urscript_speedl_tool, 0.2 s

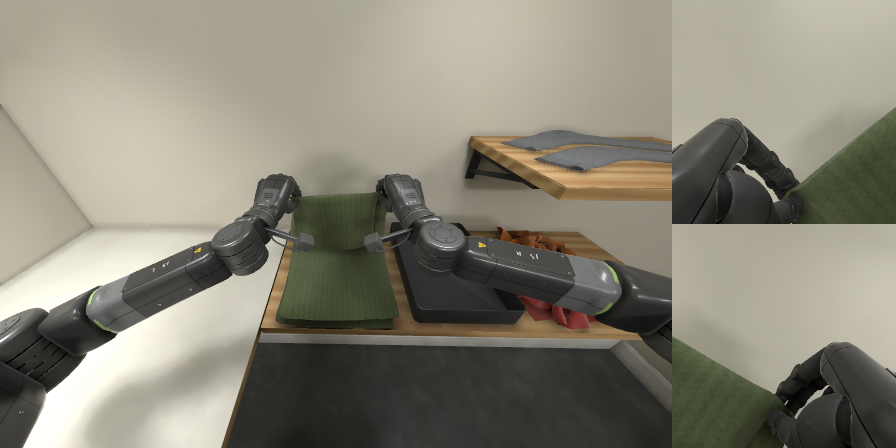R 113 261 494, -15 53 83, -9 -85 52, 0, tips 17 44 122, 21 60 126, 4 57 126, -13 51 122, -28 53 109. L -99 261 497, 16 53 83, -11 85 -52, 2, tips 15 -34 124, 21 -50 126, 7 -51 127, -13 -47 122, -28 -49 110. Base. Head 0 26. Camera 488, 0 57 82, 100 0 0

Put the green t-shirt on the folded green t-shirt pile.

speedl(in_tool([0.009, -0.086, -0.018, 0.02, 0.00, 0.01]), a=5) # right
rq_move(255) # right
set_thumb([0.000, 0.000, 0.000]) # right
set_index([0.000, 0.000, 0.000]) # right
set_middle([0.000, 0.000, 0.000]) # right
set_ring([0.000, 0.000, 0.000]) # right
set_little([0.000, 0.000, 0.000]) # right
speedl(in_tool([0.009, 0.086, -0.018, -0.02, 0.02, -0.03]), a=5) # left
rq_move(254) # left
set_thumb([0.000, 0.000, 0.000]) # left
set_index([0.000, 0.000, 0.000]) # left
set_middle([0.000, 0.000, 0.000]) # left
set_ring([0.000, 0.000, 0.000]) # left
set_little([0.000, 0.000, 0.000]) # left
set_base([0.000, 0.000, 0.00])
set_head([0.00, 0.00])
